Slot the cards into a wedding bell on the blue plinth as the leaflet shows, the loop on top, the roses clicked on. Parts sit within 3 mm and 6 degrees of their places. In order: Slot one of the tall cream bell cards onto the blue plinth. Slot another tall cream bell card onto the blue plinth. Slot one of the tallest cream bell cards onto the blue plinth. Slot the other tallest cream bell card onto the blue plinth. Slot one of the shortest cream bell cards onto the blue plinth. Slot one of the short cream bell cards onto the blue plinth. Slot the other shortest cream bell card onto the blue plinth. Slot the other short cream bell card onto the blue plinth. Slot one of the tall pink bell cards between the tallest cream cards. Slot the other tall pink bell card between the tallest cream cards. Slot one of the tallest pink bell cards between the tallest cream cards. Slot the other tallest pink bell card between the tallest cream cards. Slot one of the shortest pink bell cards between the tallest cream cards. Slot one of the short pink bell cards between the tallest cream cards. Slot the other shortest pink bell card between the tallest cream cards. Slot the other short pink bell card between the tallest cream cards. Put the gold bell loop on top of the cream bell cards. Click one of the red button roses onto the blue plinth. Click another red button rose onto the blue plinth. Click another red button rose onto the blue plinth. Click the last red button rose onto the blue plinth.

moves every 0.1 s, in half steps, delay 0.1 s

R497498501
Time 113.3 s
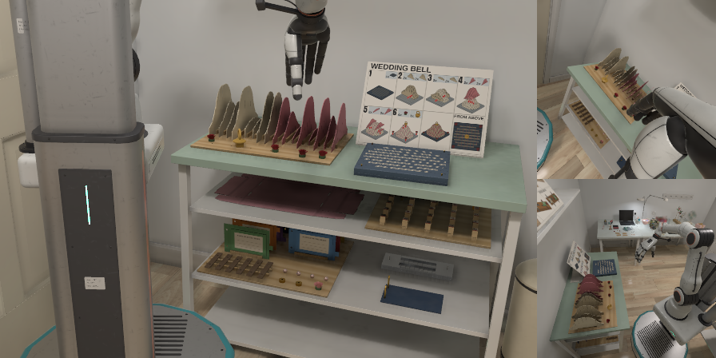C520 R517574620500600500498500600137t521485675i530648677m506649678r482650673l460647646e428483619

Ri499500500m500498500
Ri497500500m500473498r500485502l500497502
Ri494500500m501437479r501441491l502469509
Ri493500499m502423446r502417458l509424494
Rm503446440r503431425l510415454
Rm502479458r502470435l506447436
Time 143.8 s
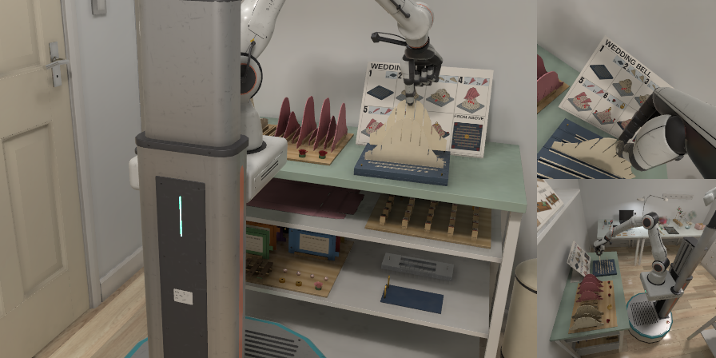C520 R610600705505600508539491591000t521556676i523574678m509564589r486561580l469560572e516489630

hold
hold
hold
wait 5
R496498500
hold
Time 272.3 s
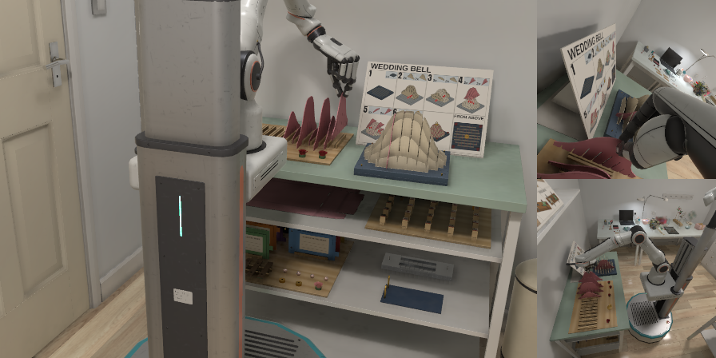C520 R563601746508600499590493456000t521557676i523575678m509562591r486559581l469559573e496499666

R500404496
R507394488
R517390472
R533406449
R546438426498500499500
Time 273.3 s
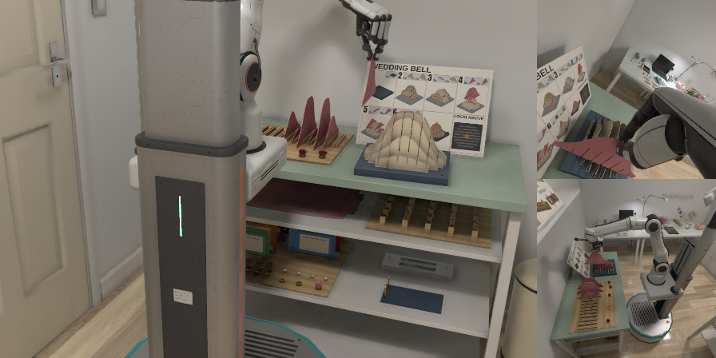C520 R583569718507600499590493457000t521557676i523575678m509564590r486561580l469559572e495486643

R583494421
R584496428499500497500
R578496438500498496500
R567498449
R555500459
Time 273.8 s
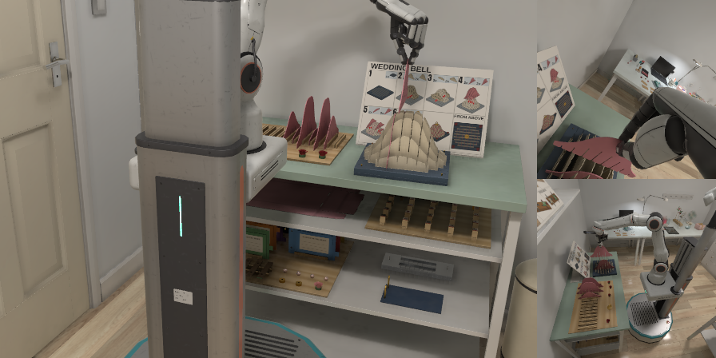C520 R607569698508600499591492459000t521557676i523575678m509564590r486561580l469559572e500484635

R545504468
R539508472499498497500
R530512479
R518514488
R507512494
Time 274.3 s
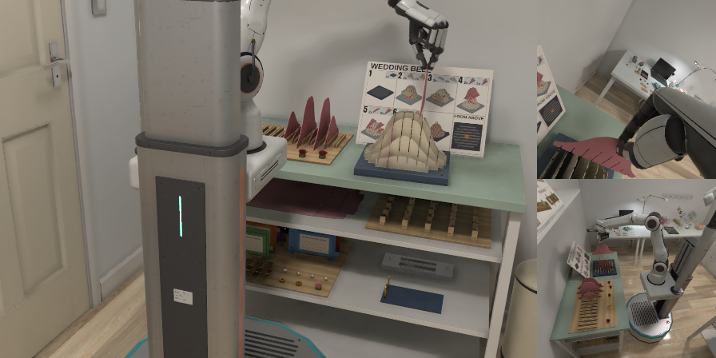C520 R616571691509600498591491460000t521557676i523575678m509564590r486561580l469559572e504485635

R501508496
R500504496
R499502497
R498498499501500498500
hold
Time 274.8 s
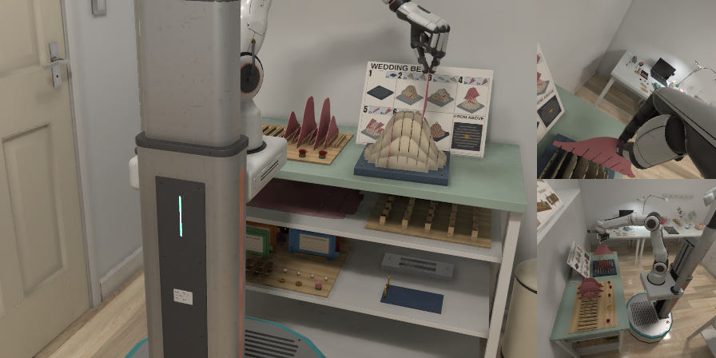C520 R617573691509600498591491460000t521557676i523575678m509564590r486561580l469559572e504485635

hold
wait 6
R496498499
hold
hold
hold
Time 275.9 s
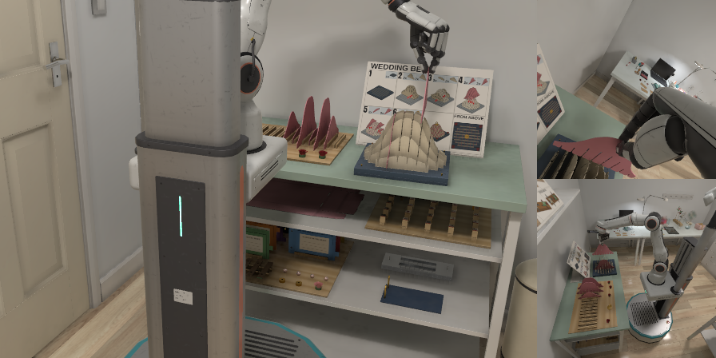C520 R617573691510599498591490460000t521557676i523575678m509564590r486561580l469559572e503485635

R500506500
R501512503
R500516500
R498516499
R498522499
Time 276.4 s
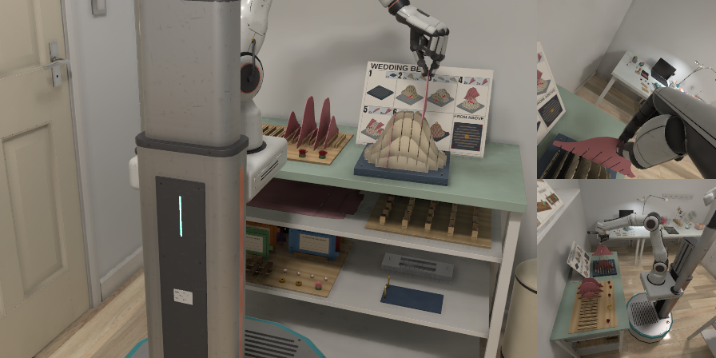C520 R617576691510599498591490460000t521557676i523575678m509564590r486561580l469559572e505486636

R498532499
R499542497
R499546497
R499548497
R496548499
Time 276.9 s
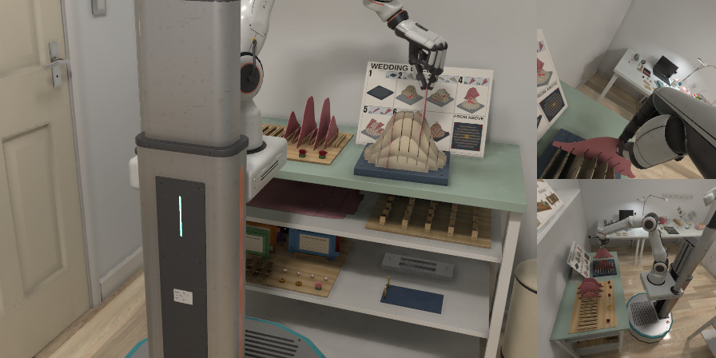C520 R617588691510599498591490460000t521557676i523575678m509564590r486561580l469559572e507487638

R498544499
R498542499
R499544497
R498546499
R498550499
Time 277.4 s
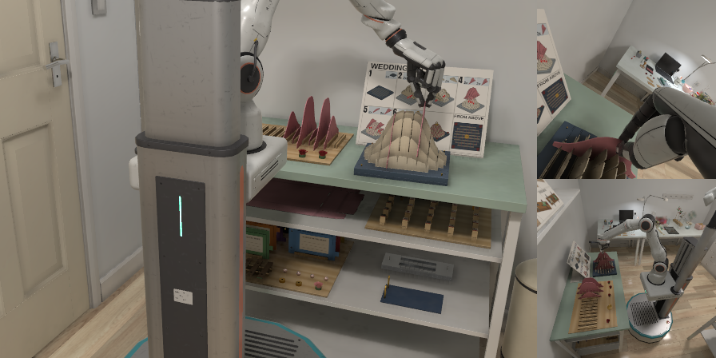C520 R617600691510599498591490460000t521557676i523575678m509564590r486561580l469559572e510490641

R498548499
R499538497
R499522497
hold
R498500499
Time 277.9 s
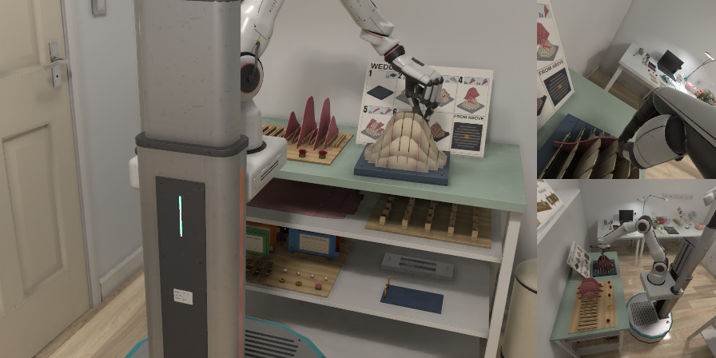C520 R617610691510599498591490460000t521557676i523575678m509564590r486561580l469559572e514492644

hold
hold
hold
hold
Rt503512496m500500499r500501499
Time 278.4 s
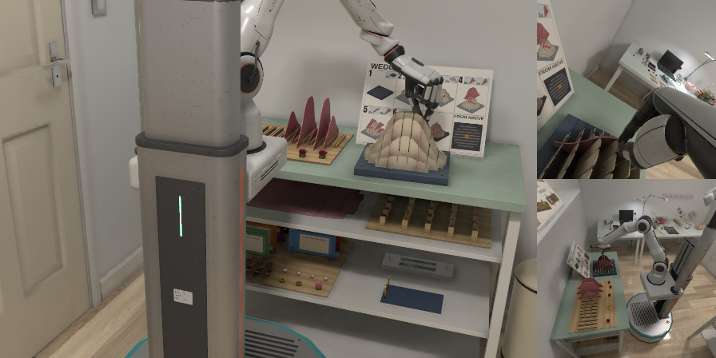C520 R617610691510599498591490460000t521557676i523575678m509564590r486561580l469559572e514493644

hold
hold
hold
hold
hold
hold
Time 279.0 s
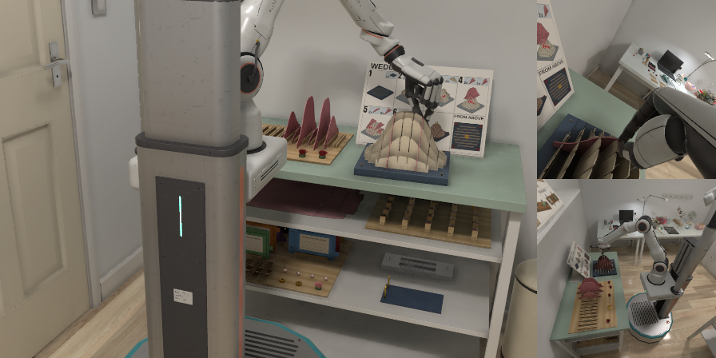C520 R617610691510599498591490460000t521557676i523575678m509564589r486561579l469559572e514493644

hold
Rt501507498i501493498
Rt500501500i500499500
Rt500499500i500501500
Rt500498500i500501500
Rt501498500i500502500
Rt501497500i500503500
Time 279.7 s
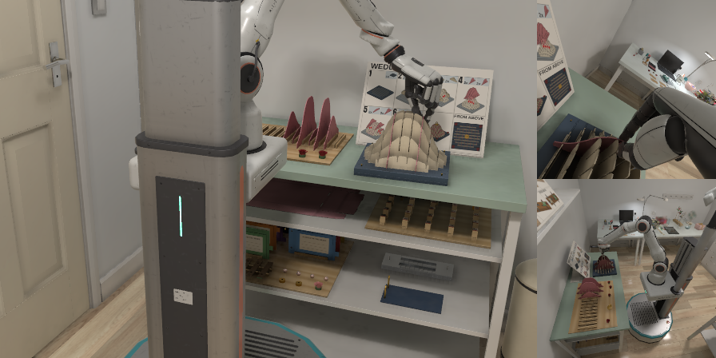C520 R617610692510599498591490460000t521555677i523577679m509564589r486561579l469559572e514493644

Rt500496500i499505499
Rt500498500m500500503r500499502l500499502
Rt500499500m500499507r500498506l501498505
Rm500496508r500495507l501497508
R499490497m500500507r500498508l500499506
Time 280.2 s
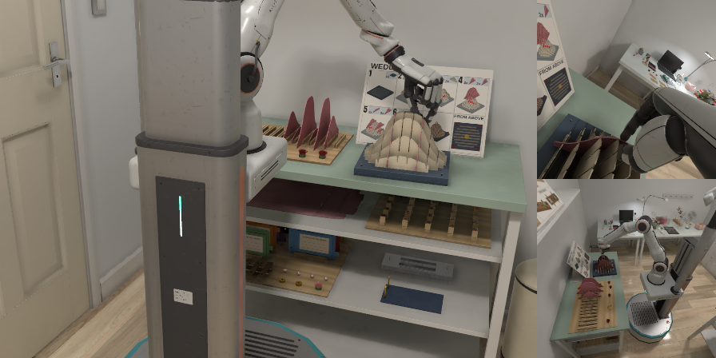C520 R617610692510599498591490460000t521552677i523582678m509563594r486559583l469557575e514493644

R499472497m500501506r500500505l500499503
R492458503t500498500i500501500m500501505r500501505l501500502
R481454516m500500503r500500503l501500502
R463458533m500500503r500500503l501500502
R441474552499502502500m500500503r500499502l500500503
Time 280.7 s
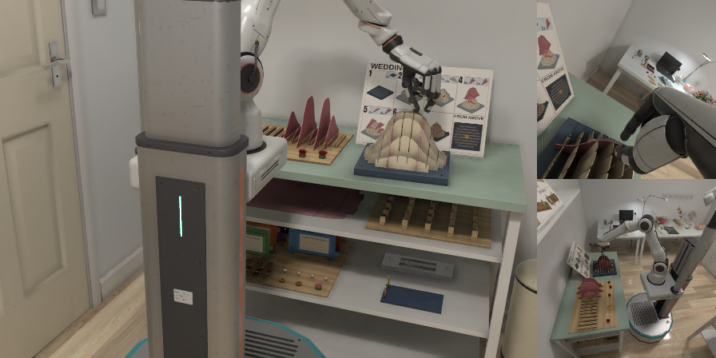C520 R613601695510599498591490460002t521550677i523583678m509562603r486558592l469556582e509490642

R425488565
R418496573499502504500l501500502
R414498576
R412500577
R412500577501500503500
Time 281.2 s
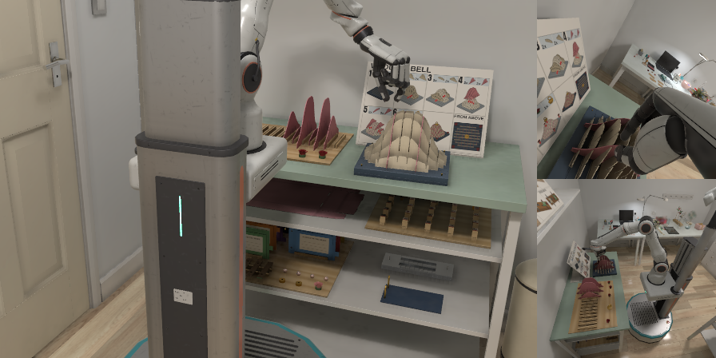C520 R593599713509600498590491458002t521550677i523583678m509562605r486557594l470556584e504490648

R412500577500502504500
R414502578
R413500580
R414500576500500504500
R418500573
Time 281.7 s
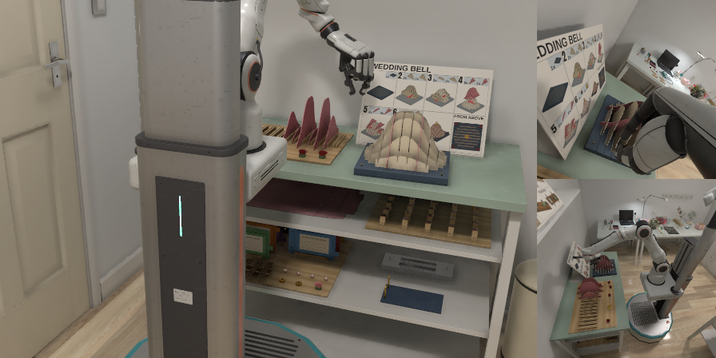C520 R567599736508600497590492457002t521550677i523583678m509562605r486557594l470556584e496495660

R428502564
R438504553501500503500
R448508544
R461516534
R474518522501500503500
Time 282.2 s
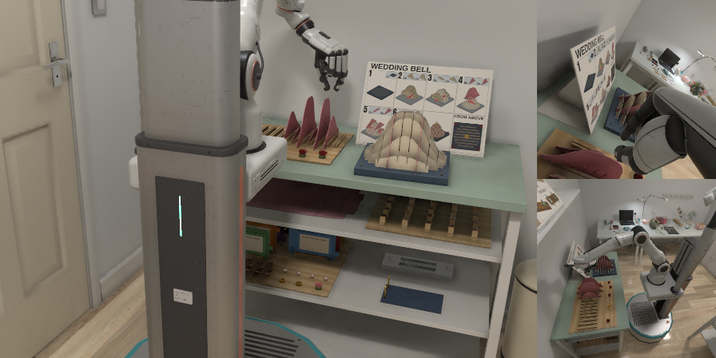C520 R552600750507600497590493456002t521550677i523583678m509562605r486557594l470556584e492499667

R488508508
R497500501
hold
hold
hold
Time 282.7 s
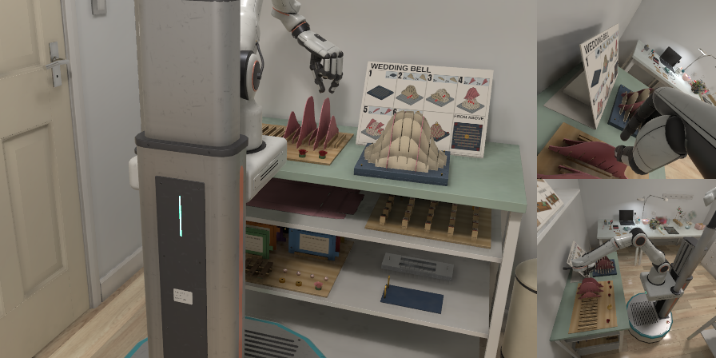C520 R549602752506600498590494456002t521550677i523583678m509562605r486557594l470556584e492501670

hold
R503498497
hold
hold
hold
R497514497501500498500
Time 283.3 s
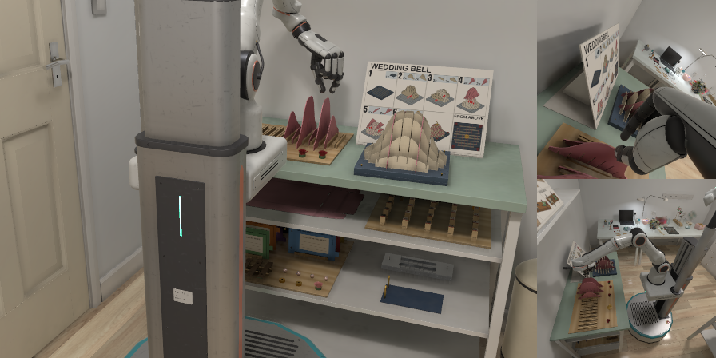C520 R550602752506600498590494456002t521550677i523583678m509562605r486557594l470556584e492501670

R493530495501500496500
R495532496
R497524497
R500520496502500501500
R501520498
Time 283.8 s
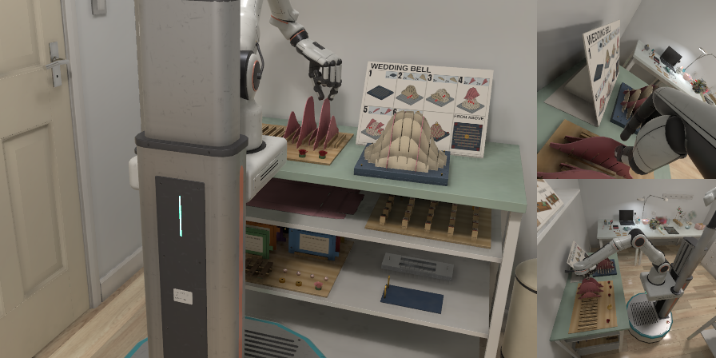C520 R549610751507600498590493456002t521550677i523583678m509562605r486557594l470556584e491503672

R501510498
R501502498
hold
Rt500503500i500498500
Rt500505500i500496500
Rt500505500
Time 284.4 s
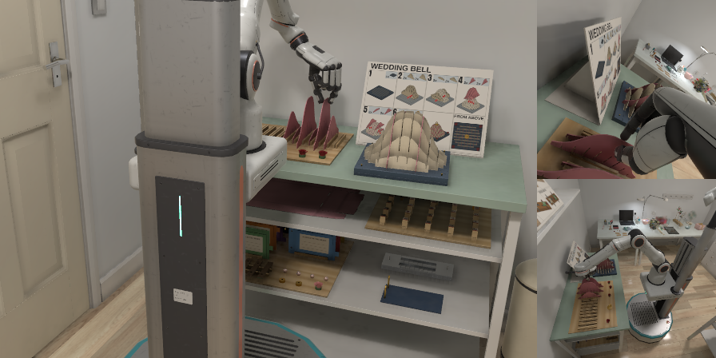C520 R549611751507600499590493456001t521551677i523583678m509562605r486557594l470556584e492503672

Rt500505500i501496500
Rt500504500i501496500
Rt500504500i501496500
Rt500500499i500499500
Rt500505498i500496498m500500499r500500499l500500499
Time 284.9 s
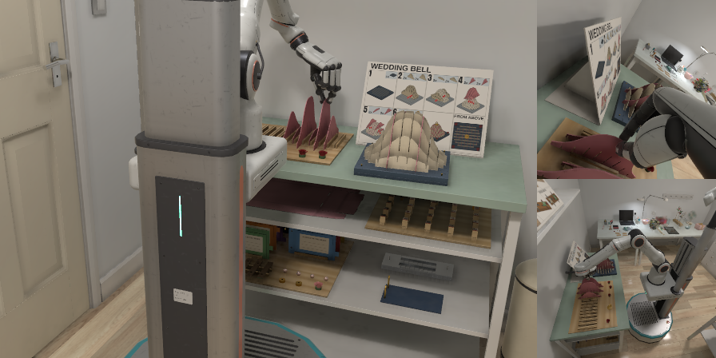C520 R549611751507600499590493456000t522557677i523578679m509562605r486557594l470556584e492503672

Rt501509496i501491496m500499495r500500496l500500496
Rt501513496i502489496l501500496
R499494497m500500495r500500496l501501496
R501480498t501511497m500500496r500500496l501501496
R501466498m500500496r500500496
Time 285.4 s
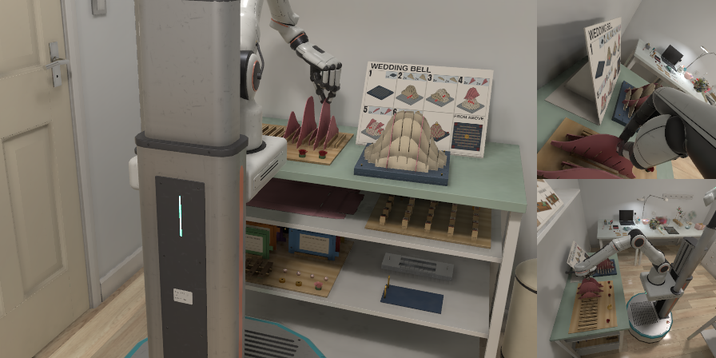C520 R549611751507600499590493456000t522559676i524577678m509562599r486557589l470557580e492503672

R501460498m500500496r500501496l500501497
R500466496m500500496r500501496l500501497
R501478498m500500496r500501496l500501497
Rm500500496r499501497l500501497
hold
